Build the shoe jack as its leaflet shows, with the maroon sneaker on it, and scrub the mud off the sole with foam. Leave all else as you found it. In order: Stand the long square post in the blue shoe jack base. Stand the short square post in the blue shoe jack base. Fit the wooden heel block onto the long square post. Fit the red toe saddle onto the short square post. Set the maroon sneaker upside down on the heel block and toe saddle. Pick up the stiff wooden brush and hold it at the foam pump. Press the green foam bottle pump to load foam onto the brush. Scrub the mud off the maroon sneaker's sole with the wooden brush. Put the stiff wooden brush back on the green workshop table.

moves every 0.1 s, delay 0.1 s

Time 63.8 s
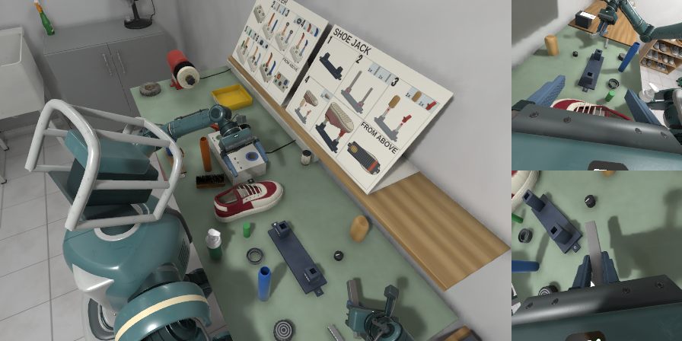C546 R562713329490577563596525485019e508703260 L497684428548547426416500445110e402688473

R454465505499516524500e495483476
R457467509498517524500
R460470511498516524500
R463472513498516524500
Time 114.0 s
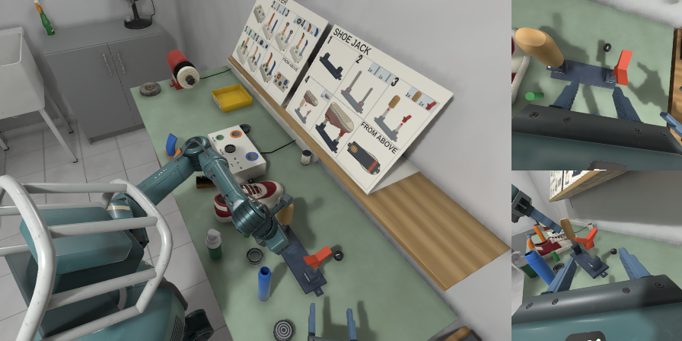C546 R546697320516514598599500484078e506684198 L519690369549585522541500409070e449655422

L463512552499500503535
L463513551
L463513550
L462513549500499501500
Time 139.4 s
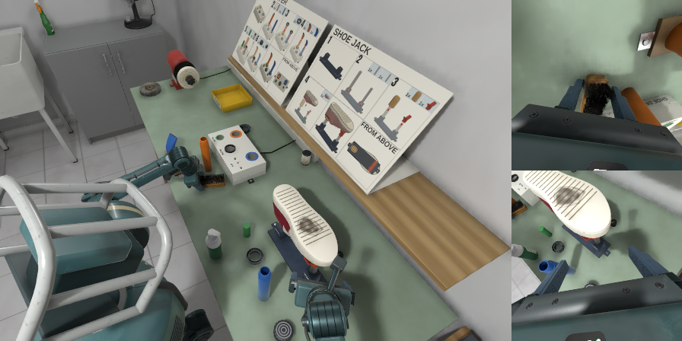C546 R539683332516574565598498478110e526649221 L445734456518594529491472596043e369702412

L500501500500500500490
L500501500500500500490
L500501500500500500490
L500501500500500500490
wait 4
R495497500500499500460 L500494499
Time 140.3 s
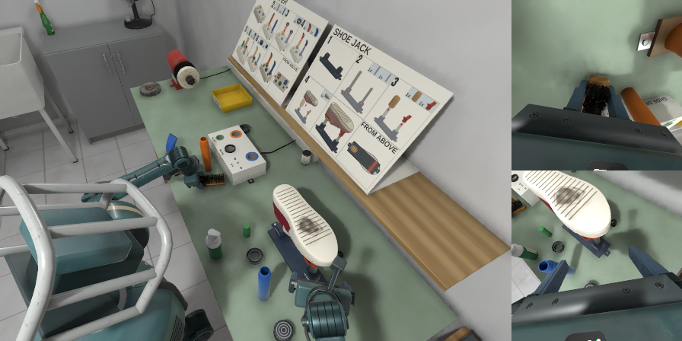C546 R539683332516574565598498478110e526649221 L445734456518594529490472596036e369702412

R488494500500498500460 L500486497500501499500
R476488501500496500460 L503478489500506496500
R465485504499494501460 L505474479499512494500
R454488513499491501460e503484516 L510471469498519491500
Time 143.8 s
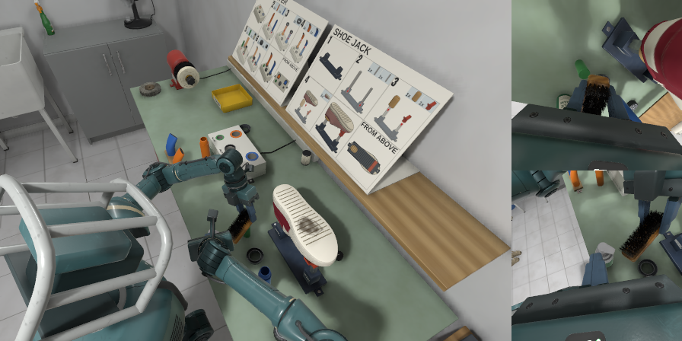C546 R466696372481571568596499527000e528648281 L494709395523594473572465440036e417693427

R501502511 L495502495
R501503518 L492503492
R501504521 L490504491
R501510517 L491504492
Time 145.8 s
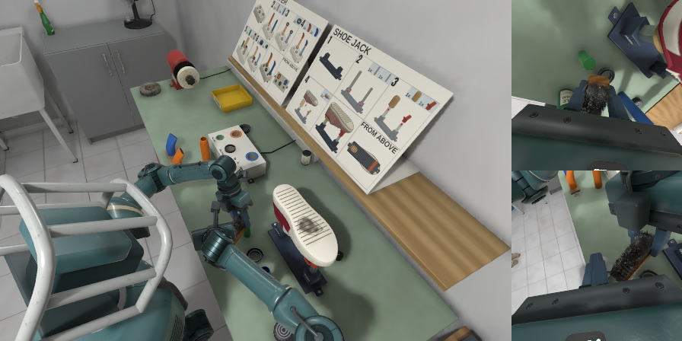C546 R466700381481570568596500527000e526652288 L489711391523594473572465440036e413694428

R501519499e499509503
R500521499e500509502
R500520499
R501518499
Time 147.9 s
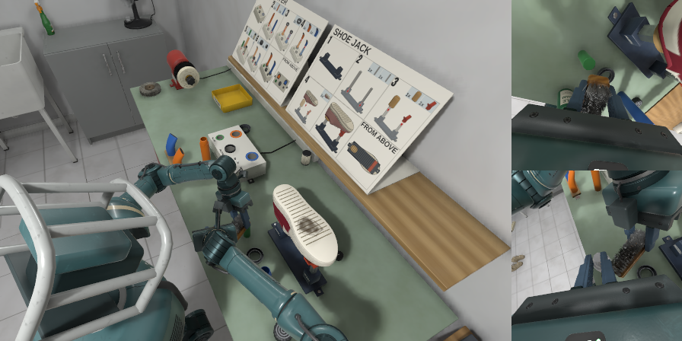C546 R468692376479569569597507523024e529648280 L489711391523594473572465440036e413694428

R508481498500510522537
R510478499500510524500
R513477499500510525500e507512479
R515476499501511525500 L501500501
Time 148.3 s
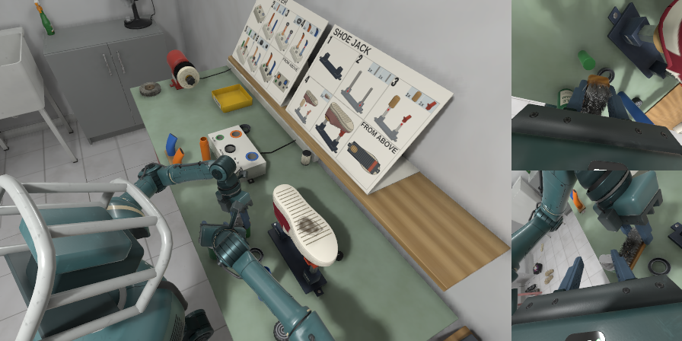C546 R472684375468560573592538510060e532654272 L489711391523594473572465440036e413694428

R517475499501510525500 L505498504
R518475499500509526500 L510495505499501499500
R522474499500509526500 L514489502497501496500
R524474499500509525500 L514483496494501493500
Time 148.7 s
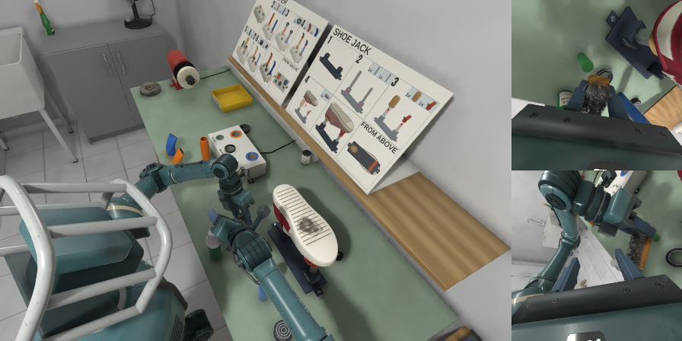C546 R479673375459545579572569498065e534661264 L492710392524593472571464440036e416694427

R526473498500509525500 L509472485490501488500
R529473498500509526500 L504462476486501484500
R532472498500508526500 L503452476482501481500
R534472497500508526500 L506444482480500480500
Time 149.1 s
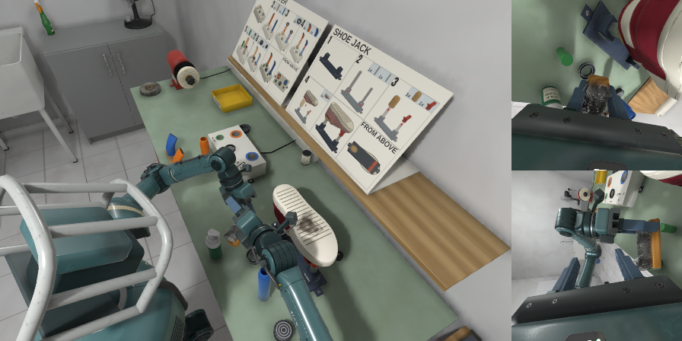C546 R490662374456529585541591490065e534667257 L495697385540581458562442446036e414695427

R536473497500507525500 L509439490479500480500
R536474497500506523500 L511438497478500480500
R532479497499505519500 L514441506478499480500
R526483497499504515500 L517445512478498481500
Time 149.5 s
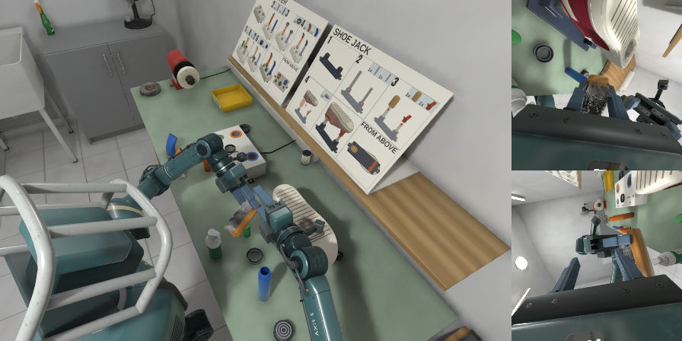C546 R504652373457515589510599488065e534671254 L499675382557555439544417466036e414697426

R518488498500503511500 L519452516478497482500
R512493499500502507500 L519460519479496483500
L517472519482496486500
L514481516486497488500
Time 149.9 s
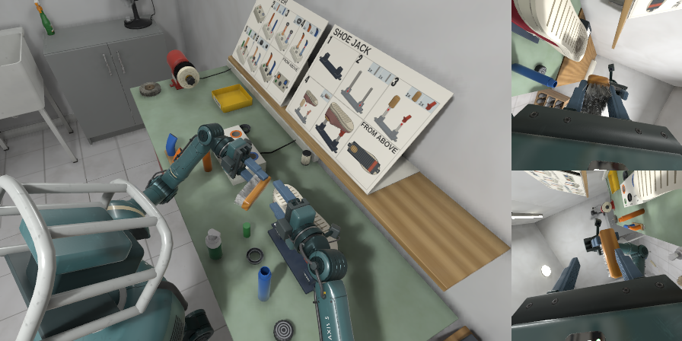C546 R512646372459508591491599487065e534672253 L507653389571513430518402500036e422704420

L510490511491498492500
R500500500 L506495507494498495500
L503498503
L501499501
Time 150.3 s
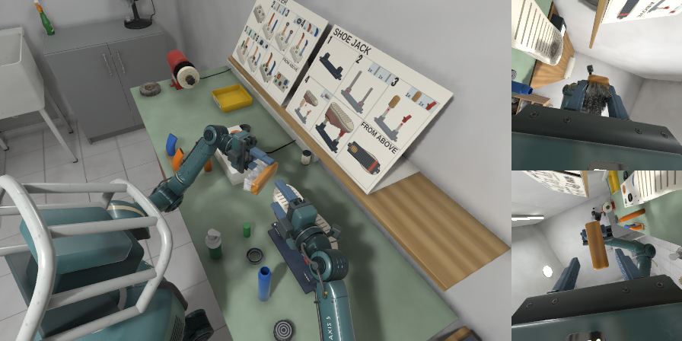C546 R512646372459508591492599487065e534672253 L511649393573497432507401512036e425708417

hold
hold
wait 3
R497500505
R494500510
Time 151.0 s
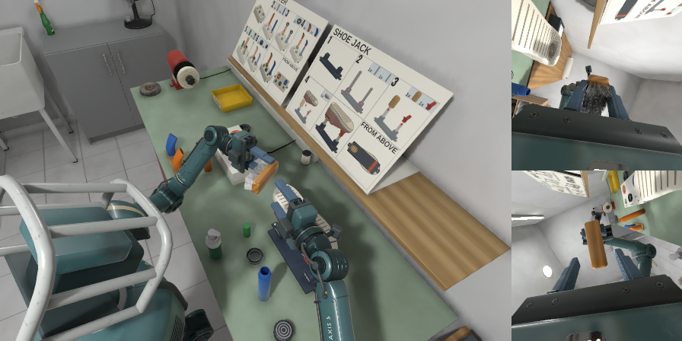C546 R512646372459508591492599487065e534672253 L511649393573497432508401512036e425708417

R490500519
R488501524
R488502525
R490501521
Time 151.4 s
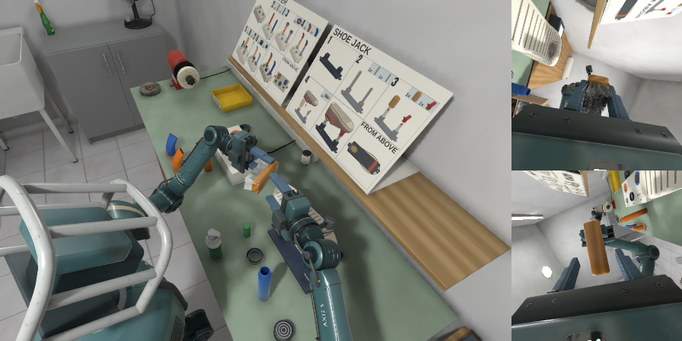C546 R508646380459508591492599487065e534670261 L511649393573497432508401512036e425708417

R493501515
R495501510500500500460
R498501505500500500460
R499500502500500500460
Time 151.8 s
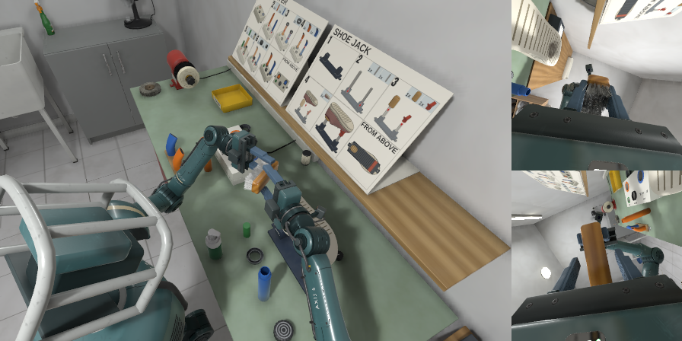C546 R505647386459508591492599487055e533669266 L511649393573497432508401512036e425708417

R500500500500500500460
R500500500500500500460
R500500500500500500490
R500500500500500500490
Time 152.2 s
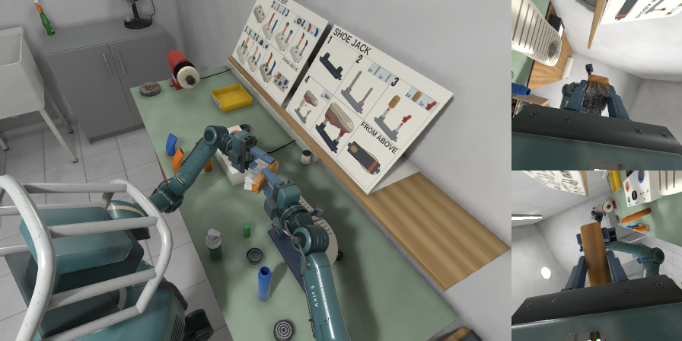C546 R505647386459508591492599487036e533669266 L511649393573497432508401512036e425708417

R500500500500500500490
hold
hold
hold
hold
L500500500500500500529
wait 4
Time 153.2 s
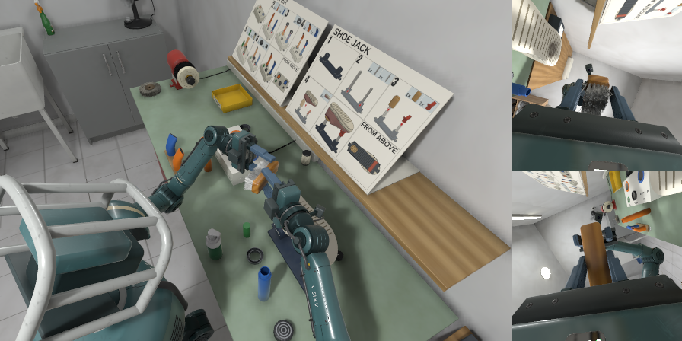C546 R505647386459508591492599487036e533669266 L511649393573497432508401512054e425708417

hold
L498500502
L494500505
L488500510
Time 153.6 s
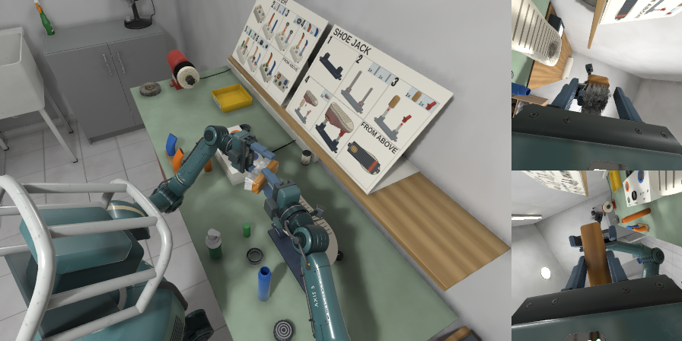C546 R505647386459508591492599487036e533669266 L511649393573497432508401512065e424708417

L482501516
L478503519
L477505518
R501500500500500499500 L478515509
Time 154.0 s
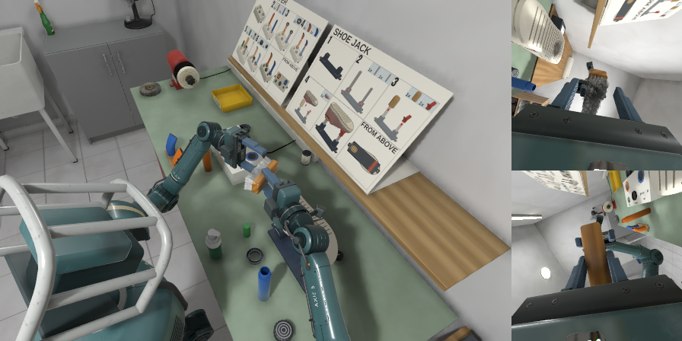C546 R505647386459508591492599487036e533669266 L504649400573497432507401512065e419708418

R502502500499500497500 L480529496
R503503500496501494500 L482536488
R505505499493501489500 L484536487
R507506499491501484500 L487529489
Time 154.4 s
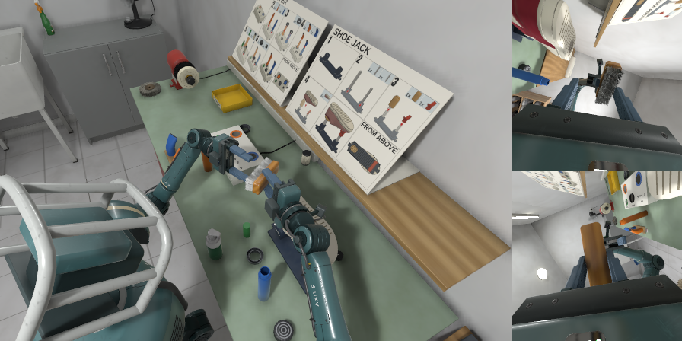C546 R506648386460514591498599484036e534664266 L495661399574497432507401513065e408718410

R509508498488501480500 L491520492
R511507497486502478500 L495510496
R513506496484503476500 L498504499
R513506495484503475500
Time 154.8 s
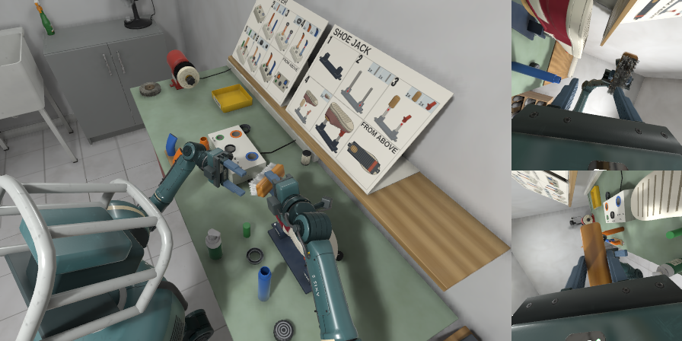C546 R511651385470541586525591466036e533649266 L491668397573497432507401513065e404722406

R513505495484503476500
R514506495484504476500
R515507496483504476500
R517509496483504476500
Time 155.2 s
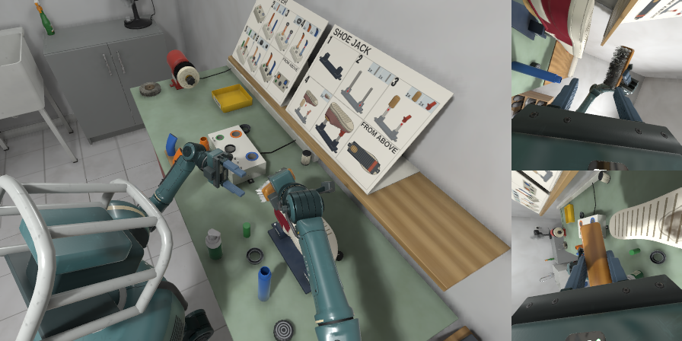C546 R516653383490564576549570447036e529637269 L491669396573497432507401513065e404722406

R518512497483503476500
R519515499483503477500
R520519501483503478500
R519520503485503480500
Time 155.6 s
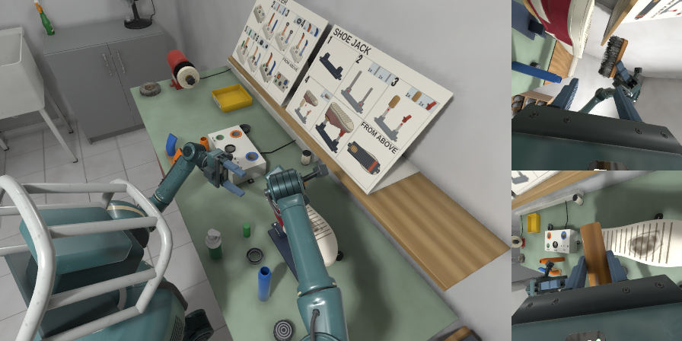C546 R524658382522581554565530430036e520625279 L491669396573497432507401513065e404722406

R517519503488503483500
R513516503491502488500
R509511502494501492500
R505506501497501496500
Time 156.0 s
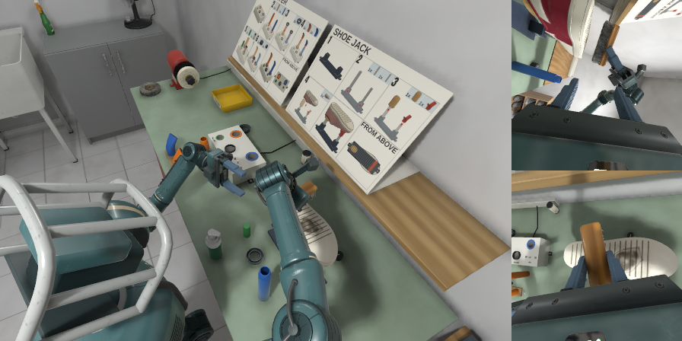C546 R531665383540582540566505425036e517624286 L491669396573497432507401513065e404722406

R502502500
R500500500500500500500
hold
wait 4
R500504500
